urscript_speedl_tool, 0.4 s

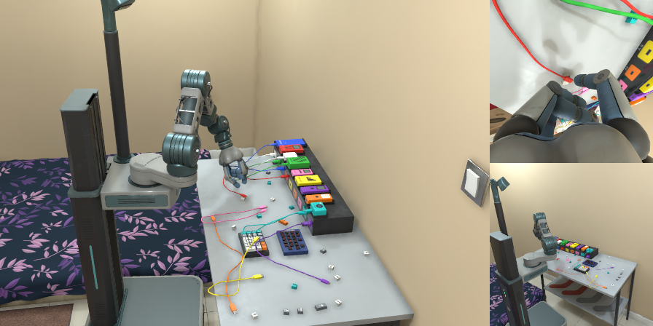R 0 1051 1845, 37 87 -32, 66 -49 -57, 0, tips 0 21 128, 20 0 157, 0 -19 95, -20 0 158. Base. Camera 1115, 1 46 89, 100 -2 0

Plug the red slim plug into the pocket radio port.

speedl(in_tool([0.116, -0.148, -0.091, 0.37, 0.20, -0.42]), a=5)
rq_move(255)
set_thumb([0.000, 0.000, 0.000])
set_index([0.000, 0.000, 0.000])
set_middle([0.000, 0.000, 0.000])
set_ring([0.000, 0.000, 0.000])
set_base([0.000, 0.000, 0.000])
